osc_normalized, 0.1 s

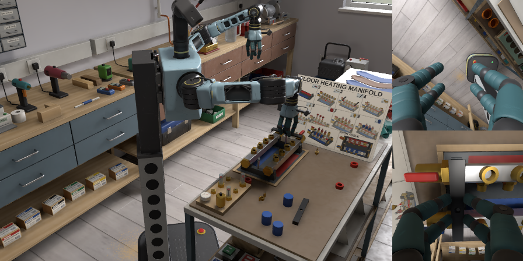R 493 -100 96, -3 -1 -100, -71 -70 3, 13, tips 19 -15 129, 19 15 130, -19 15 130, -19 -15 130. L 463 361 310, 0 0 -100, 0 -100 0, 40, tips 19 28 131, 19 -28 131, -19 -28 131, -19 28 131. Base. Camera -103 -1535 889, 12 88 -46, 99 -15 -2

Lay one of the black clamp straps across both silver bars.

[0.000, 0.000, 0.000, 0.000, 0.000, 0.000, 0.99, 0.000, -0.006, 0.006, 0.000, 0.000, 0.000, 0.000, 0.000, -0.006, 0.000, 0.000, 0.000, 0.000, 0.000, 0.000, 0.000, 0.000, 0.000, 0.27, 0.000, 0.000, 0.000, 0.000, 0.000, 0.000, 0.000, 0.000, 0.000, 0.000, 0.000, 0.000, 0.000, 0.000, 0.000]
